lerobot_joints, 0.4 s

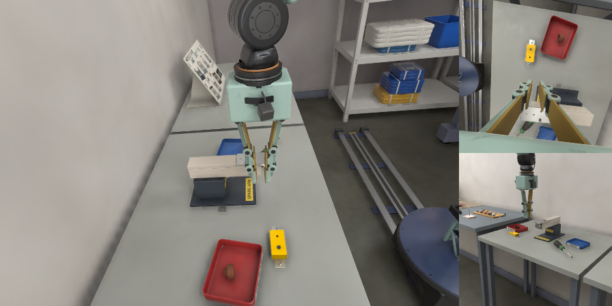R joints -15 50 88 -1 40 -74, 877 230 162, 2 0 -100, 100 0 2, 19. Torso joints 216. Camera 882 706 570, 11 -80 -58, -99 -6 -11
{"j1.pos": -15.4, "j2.pos": 50.3, "j3.pos": 88.4, "j4.pos": -0.7, "j5.pos": 40.4, "j6.pos": -73.8, "grip.pos": 11, "t1.pos": 215.7}

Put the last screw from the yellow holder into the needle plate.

{"j1.pos": -21.2, "j2.pos": 53.8, "j3.pos": 87.6, "j4.pos": -0.4, "j5.pos": 38.1, "j6.pos": -68.3, "grip.pos": 11, "t1.pos": 215.6}
